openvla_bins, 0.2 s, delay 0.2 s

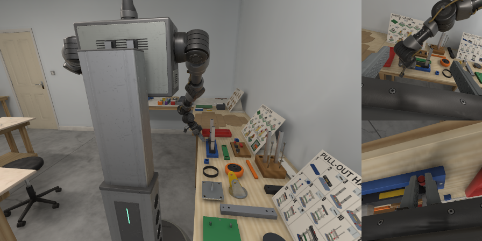R 175 149 1256, 57 80 20, 13 -32 94, 14. L -211 -215 1140, 98 17 -8, -13 33 -94, 110. Base. Camera 1353, -2 -94 -33

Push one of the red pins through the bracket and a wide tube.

132 128 127 128 128 128 0 128 128 128 128 128 128 255 128 128 128
